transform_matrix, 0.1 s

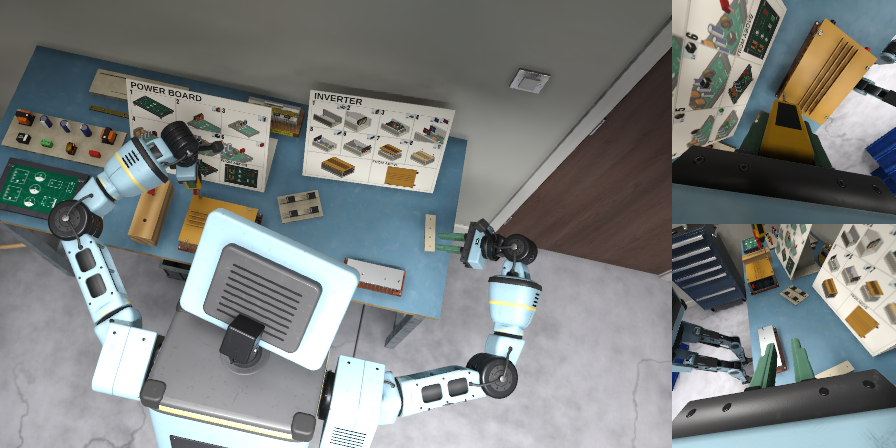R 500 -406 261, 11 81 -57, 99 -12 1, 21. L 544 290 231, 0 2 -100, -96 -28 -1, 42. Base. Camera -60 -144 1738, 35 1 -94, 20 -98 6
right matrix: 0.063 0.992 0.106 0.500 0.568 -0.124 0.814 -0.406 0.821 0.009 -0.571 0.261; gripper: 0.021
left matrix: 0.276 -0.961 -0.001 0.544 -0.961 -0.276 0.024 0.290 -0.023 -0.006 -1.000 0.231; gripper: 0.042
base: 0.000 0.000 0.000

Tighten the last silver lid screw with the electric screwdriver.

right matrix: 0.064 0.992 0.106 0.501 0.568 -0.123 0.814 -0.406 0.820 0.008 -0.572 0.261
left matrix: 0.269 -0.963 -0.005 0.544 -0.963 -0.269 0.018 0.290 -0.018 0.000 -1.000 0.224; gripper: 0.032
